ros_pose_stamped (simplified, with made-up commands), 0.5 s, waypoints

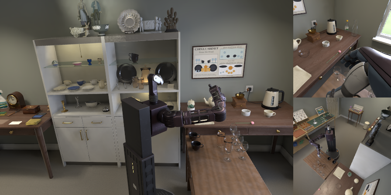R 615 -119 1150, 24 55 -80, 91 -41 -1, 66, tips 13 0 105, 18 79 106, 3 79 105, -11 79 102, -24 80 90. Base. Camera -721 -1110 1790, 51 79 -35, 83 -56 -6
pose: {position: {x: 0.6154, y: -0.1191, z: 1.1503}, orientation: {x: -0.798, y: -0.512, z: -0.263, w: 0.177}}
gripper: {position: 0.0664}
thumb: {thumb_x: 0.0130, thumb_y: -0.0003, thumb_z: 0.1046}
index: {index_x: 0.0177, index_y: 0.0788, index_z: 0.1055}
middle: {middle_x: 0.0030, middle_y: 0.0787, middle_z: 0.1054}
ring: {ring_x: -0.0106, ring_y: 0.0794, ring_z: 0.1024}
little: {little_x: -0.0236, little_y: 0.0802, little_z: 0.0896}
base: {forward: 0.0000, left: 0.0000, turn_left: 0.000}

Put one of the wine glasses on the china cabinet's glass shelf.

pose: {position: {x: 0.6036, y: -0.0830, z: 1.0808}, orientation: {x: -0.666, y: -0.533, z: -0.392, w: 0.343}}
gripper: {position: 0.0806}
thumb: {thumb_x: 0.0130, thumb_y: -0.0094, thumb_z: 0.1036}
index: {index_x: 0.0177, index_y: 0.0888, index_z: 0.1045}
middle: {middle_x: 0.0030, middle_y: 0.0888, middle_z: 0.1055}
ring: {ring_x: -0.0106, ring_y: 0.0894, ring_z: 0.1025}
little: {little_x: -0.0236, little_y: 0.0876, little_z: 0.0860}
base: {forward: 0.0001, left: -0.0003, turn_left: 0.000}
